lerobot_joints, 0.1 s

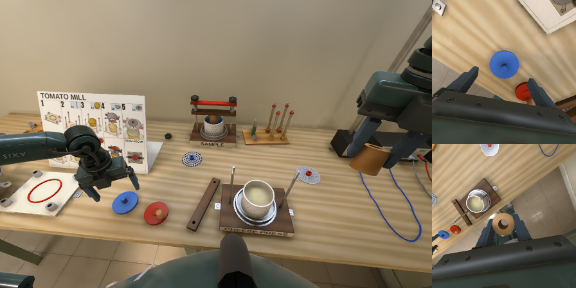R joints 137 59 -108 123 -59 96 -94, 332 -234 346, 0 0 -100, -42 -91 0, 39. L joints 101 72 -122 113 -95 68 -112, 382 344 77, -1 -1 -100, 44 -90 0, 105. Torso joints 493. Base. Head 5 42. Camera 113 7 547, 74 6 -67, 9 -100 0
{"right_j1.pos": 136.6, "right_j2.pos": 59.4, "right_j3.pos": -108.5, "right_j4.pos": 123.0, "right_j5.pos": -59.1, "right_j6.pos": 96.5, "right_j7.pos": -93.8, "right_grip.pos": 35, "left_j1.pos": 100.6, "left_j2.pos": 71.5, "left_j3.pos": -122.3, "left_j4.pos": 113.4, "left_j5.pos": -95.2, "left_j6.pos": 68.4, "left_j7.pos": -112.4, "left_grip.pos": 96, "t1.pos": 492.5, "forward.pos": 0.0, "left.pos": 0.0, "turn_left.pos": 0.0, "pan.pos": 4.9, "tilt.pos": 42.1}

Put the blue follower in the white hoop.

{"right_j1.pos": 136.6, "right_j2.pos": 59.4, "right_j3.pos": -108.5, "right_j4.pos": 123.0, "right_j5.pos": -59.1, "right_j6.pos": 96.5, "right_j7.pos": -93.8, "right_grip.pos": 31, "left_j1.pos": 100.5, "left_j2.pos": 71.4, "left_j3.pos": -122.3, "left_j4.pos": 113.5, "left_j5.pos": -95.4, "left_j6.pos": 68.3, "left_j7.pos": -112.1, "left_grip.pos": 96, "t1.pos": 492.5, "forward.pos": 0.0, "left.pos": 0.1, "turn_left.pos": 0.0, "pan.pos": 4.8, "tilt.pos": 42.1}
